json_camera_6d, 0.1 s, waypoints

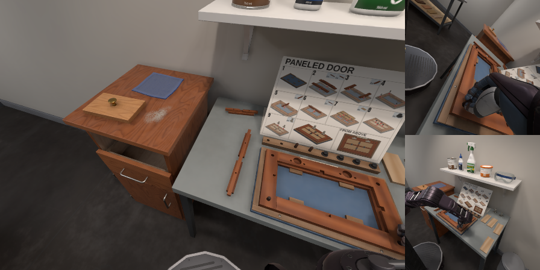R 488 251 388, 1 64 76, -82 -43 37, 2, tips 13 31 104, 20 46 105, 5 46 106, -9 35 50, -18 34 46. Base. Camera 515, 0 -67 -74
{"arm": {"position": [0.488, 0.251, 0.388], "rotation": [-0.569, 0.633, -0.524, -0.822, -0.429, 0.375], "gripper": 0.002, "thumb": [0.013, 0.031, 0.104], "index": [0.020, 0.046, 0.105], "middle": [0.005, 0.046, 0.106], "ring": [-0.009, 0.035, 0.050], "little": [-0.018, 0.034, 0.046]}, "base": [0.000, 0.000, 0.000]}

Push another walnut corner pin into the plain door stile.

{"arm": {"position": [0.488, 0.251, 0.387], "rotation": [-0.569, 0.631, -0.527, -0.822, -0.431, 0.372], "gripper": 0.000, "thumb": [0.012, 0.037, 0.102], "index": [0.020, 0.044, 0.104], "middle": [0.005, 0.043, 0.104], "ring": [-0.009, 0.035, 0.051], "little": [-0.018, 0.034, 0.046]}, "base": [0.000, 0.000, 0.000]}
